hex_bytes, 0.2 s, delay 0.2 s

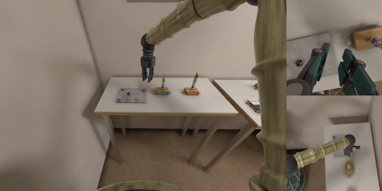R 31 371 665, 0 100 -1, 87 -1 -50, 30. Camera 497, 0 62 78, 100 0 0

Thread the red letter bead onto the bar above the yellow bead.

7DA7C19267F68088D9BC6
